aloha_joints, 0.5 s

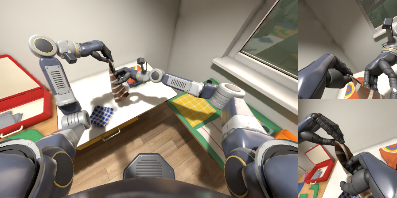R joints 17 72 -88 79 111 -19 37, 507 186 1046, -36 87 -34, 93 38 0, 31, tips 15 24 124, 21 70 125, 4 69 125, -12 70 122, -27 73 109. L joints 29 53 -9 91 64 -94 -26, 565 201 1129, 29 -38 -88, -65 59 -47, 0, tips 15 -42 124, 22 -50 126, 6 -47 126, -12 -47 122, -27 -49 110. Torso joints 579. Base. Head 0 54. Camera 107 1 1430, 58 0 -82, 0 -100 0
[0.502, 0.933, -0.159, 1.593, 1.123, -1.635, -0.460, 0.00, 0.015, -0.042, 0.124, 0.022, -0.050, 0.126, 0.006, -0.047, 0.126, -0.012, -0.047, 0.122, -0.027, -0.049, 0.110, 0.302, 1.256, -1.532, 1.374, 1.934, -0.329, 0.642, 0.32, 0.015, 0.024, 0.124, 0.021, 0.070, 0.125, 0.004, 0.069, 0.125, -0.012, 0.070, 0.122, -0.027, 0.073, 0.109, 0.579, 0.000, 0.000, 0.000, 0.001, 0.950]

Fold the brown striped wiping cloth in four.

[0.502, 0.933, -0.159, 1.593, 1.123, -1.635, -0.462, 0.00, 0.020, -0.080, 0.103, 0.019, -0.028, 0.115, 0.005, -0.036, 0.119, -0.012, -0.048, 0.122, -0.027, -0.049, 0.110, 0.318, 1.160, -1.517, 1.355, 1.939, -0.344, 0.534, 0.32, 0.015, 0.024, 0.124, 0.021, 0.070, 0.125, 0.004, 0.069, 0.125, -0.012, 0.071, 0.122, -0.027, 0.073, 0.109, 0.579, 0.000, 0.000, 0.000, 0.003, 0.950]
